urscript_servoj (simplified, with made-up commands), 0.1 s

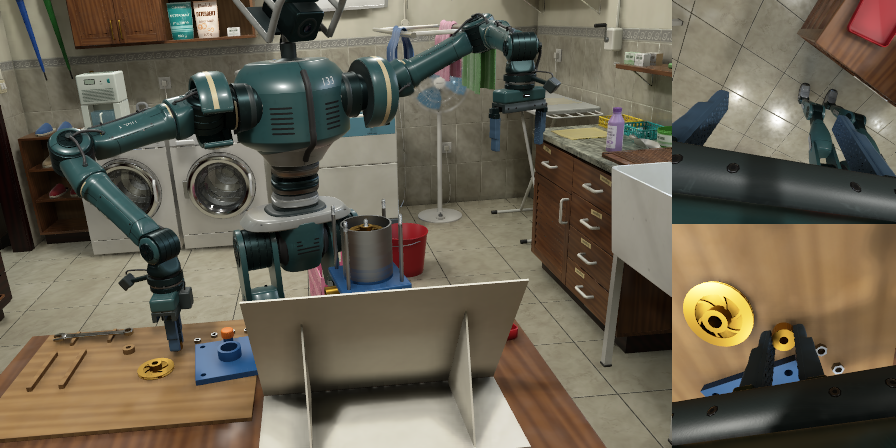R joints 63 77 -99 106 -108 58 -36, 347 -400 855, 0 0 -100, -94 34 0, 21. L joints -19 116 21 105 114 -84 23, 395 406 1167, 0 0 -100, 0 -100 0, 110. Torso joints 495. Base. Camera 1488 -484 1463, -88 35 -33, 39 92 -6
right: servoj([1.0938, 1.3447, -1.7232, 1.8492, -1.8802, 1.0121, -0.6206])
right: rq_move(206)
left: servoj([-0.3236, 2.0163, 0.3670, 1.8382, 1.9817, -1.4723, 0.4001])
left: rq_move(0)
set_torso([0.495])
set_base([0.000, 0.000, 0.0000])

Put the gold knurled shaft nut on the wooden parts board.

right: servoj([1.0696, 1.3277, -1.7228, 1.8274, -1.8867, 0.9936, -0.6022])
right: rq_move(254)
left: servoj([-0.3245, 2.0166, 0.3670, 1.8383, 1.9815, -1.4708, 0.4001])
set_base([0.000, 0.000, -0.0001])
